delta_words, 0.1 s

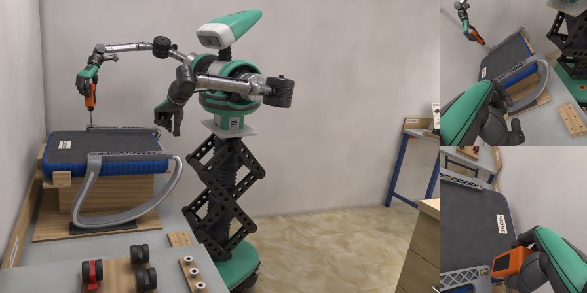R -594 300 1612, 2 100 2, -27 2 -96, 36, tips 7 16 124, 21 64 125, 4 69 125, -13 62 121, -27 63 110. L -126 302 1045, -1 100 0, 50 1 -86, 13, tips 17 -27 106, 17 -66 107, 6 -43 74, -10 -41 65, -21 -39 59. Base. Camera 739, 3 30 95, 99 -10 0

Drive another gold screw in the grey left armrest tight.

R up 4 ccw 8 close 15t523538488i499484494m499486495r500498499l500500500 L right 1 open 1t500500500i500500500m500500500l500500499 B500500500
